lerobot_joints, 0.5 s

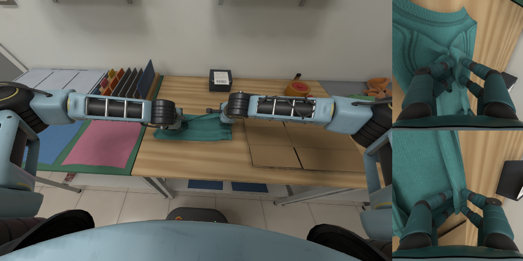R joints 90 38 -104 110 49 -70 83, 546 -109 29, 57 0 -82, 82 0 57, 11, tips 19 -15 130, 19 13 130, -19 13 131, -19 -13 130. L joints 93 41 -107 121 -132 73 90, 502 108 34, 57 0 -82, 82 0 57, 10, tips 19 15 130, 19 -12 130, -19 -14 130, -19 11 130. Torso joints 620. Base. Head 3 54. Camera 126 4 490, 58 3 -82, 5 -100 0
{"right_j1.pos": 89.9, "right_j2.pos": 38.1, "right_j3.pos": -103.7, "right_j4.pos": 110.3, "right_j5.pos": 49.4, "right_j6.pos": -69.5, "right_j7.pos": 83.5, "right_grip.pos": 10, "right_thumb_x.pos": 18.5, "right_thumb_y.pos": -14.6, "right_thumb_z.pos": 130.3, "right_index_x.pos": 18.6, "right_index_y.pos": 12.9, "right_index_z.pos": 130.1, "right_middle_x.pos": -18.6, "right_middle_y.pos": 12.6, "right_middle_z.pos": 130.7, "right_ring_x.pos": -18.6, "right_ring_y.pos": -13.0, "right_ring_z.pos": 130.5, "left_j1.pos": 93.2, "left_j2.pos": 40.8, "left_j3.pos": -107.0, "left_j4.pos": 120.7, "left_j5.pos": -131.9, "left_j6.pos": 72.8, "left_j7.pos": 90.0, "left_grip.pos": 9, "left_thumb_x.pos": 18.7, "left_thumb_y.pos": 14.5, "left_thumb_z.pos": 130.0, "left_index_x.pos": 18.6, "left_index_y.pos": -11.6, "left_index_z.pos": 130.0, "left_middle_x.pos": -18.6, "left_middle_y.pos": -14.1, "left_middle_z.pos": 129.8, "left_ring_x.pos": -18.6, "left_ring_y.pos": 11.0, "left_ring_z.pos": 130.0, "t1.pos": 620.2, "forward.pos": 0.0, "left.pos": 0.0, "turn_left.pos": 0.0, "pan.pos": 2.8, "tilt.pos": 54.5}

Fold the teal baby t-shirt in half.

{"right_j1.pos": 90.3, "right_j2.pos": 38.3, "right_j3.pos": -103.3, "right_j4.pos": 110.8, "right_j5.pos": 50.0, "right_j6.pos": -70.1, "right_j7.pos": 83.3, "right_grip.pos": 28, "right_thumb_x.pos": 18.5, "right_thumb_y.pos": -24.1, "right_thumb_z.pos": 130.4, "right_index_x.pos": 18.6, "right_index_y.pos": 20.2, "right_index_z.pos": 130.0, "right_middle_x.pos": -18.6, "right_middle_y.pos": 20.8, "right_middle_z.pos": 129.9, "right_ring_x.pos": -18.6, "right_ring_y.pos": -20.4, "right_ring_z.pos": 130.1, "left_j1.pos": 93.6, "left_j2.pos": 41.0, "left_j3.pos": -106.5, "left_j4.pos": 121.1, "left_j5.pos": -131.2, "left_j6.pos": 73.2, "left_j7.pos": 89.8, "left_grip.pos": 29, "left_thumb_x.pos": 18.7, "left_thumb_y.pos": 24.9, "left_thumb_z.pos": 131.0, "left_index_x.pos": 18.6, "left_index_y.pos": -24.6, "left_index_z.pos": 131.4, "left_middle_x.pos": -18.6, "left_middle_y.pos": -24.6, "left_middle_z.pos": 130.9, "left_ring_x.pos": -18.6, "left_ring_y.pos": 24.6, "left_ring_z.pos": 131.2, "t1.pos": 620.2, "forward.pos": 0.0, "left.pos": 0.0, "turn_left.pos": 0.0, "pan.pos": 2.8, "tilt.pos": 54.5}
